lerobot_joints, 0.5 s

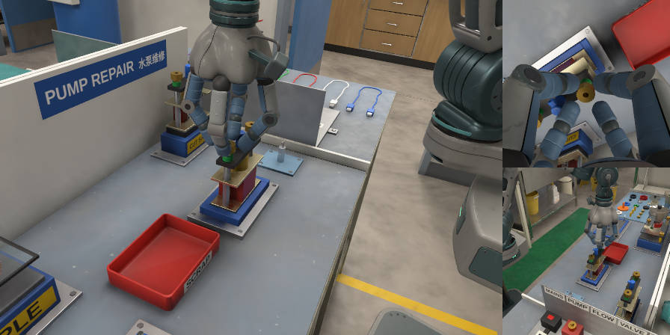R joints -15 -31 16 97 0 67 22, 487 318 151, 0 0 -100, 91 41 0, 28, tips 0 -23 157, 24 0 157, 0 23 157, -24 0 157. Torso joints 537. Camera 186 699 408, 47 -70 -54, -80 -60 7
{"j1.pos": -15.2, "j2.pos": -30.9, "j3.pos": 15.7, "j4.pos": 97.3, "j5.pos": 0.4, "j6.pos": 67.1, "j7.pos": 21.5, "grip.pos": 17, "thumb_x.pos": 0.0, "thumb_y.pos": -23.5, "thumb_z.pos": 157.2, "index_x.pos": 23.6, "index_y.pos": 0.0, "index_z.pos": 157.4, "middle_x.pos": 0.0, "middle_y.pos": 23.1, "middle_z.pos": 157.3, "ring_x.pos": -23.6, "ring_y.pos": 0.0, "ring_z.pos": 157.2, "t1.pos": 536.8}

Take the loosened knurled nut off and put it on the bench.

{"j1.pos": -23.9, "j2.pos": -18.3, "j3.pos": 13.6, "j4.pos": 100.3, "j5.pos": -0.3, "j6.pos": 66.4, "j7.pos": 86.6, "grip.pos": 17, "thumb_x.pos": 0.0, "thumb_y.pos": -23.1, "thumb_z.pos": 157.3, "index_x.pos": 23.3, "index_y.pos": 0.0, "index_z.pos": 157.4, "middle_x.pos": 0.0, "middle_y.pos": 23.7, "middle_z.pos": 157.4, "ring_x.pos": -23.2, "ring_y.pos": 0.0, "ring_z.pos": 157.1, "t1.pos": 536.8}
